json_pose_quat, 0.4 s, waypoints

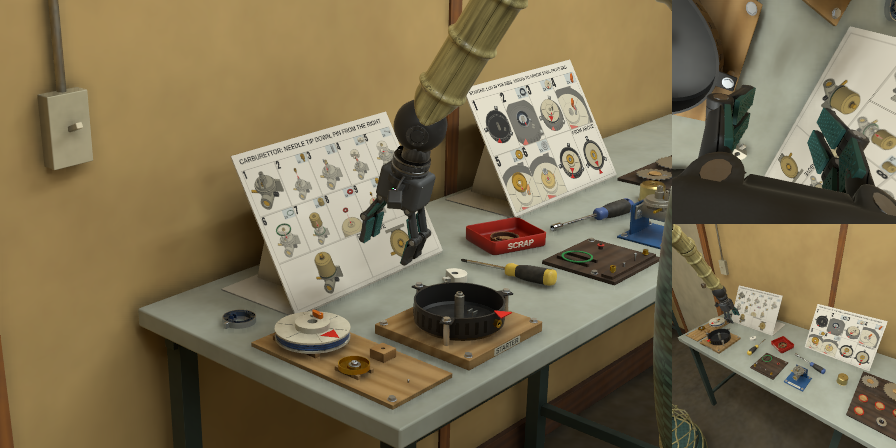R 767 -166 125, 28 -5 -96, 96 8 28, 75. Camera -315 1297 809, 60 -73 -34, -77 -63 -1
{"arm": {"position": [0.767, -0.166, 0.125], "rotation": [0.123, 0.672, 0.726, 0.079], "gripper": 0.075}}

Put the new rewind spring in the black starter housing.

{"arm": {"position": [0.788, -0.014, 0.124], "rotation": [0.065, 0.697, 0.710, 0.082]}}
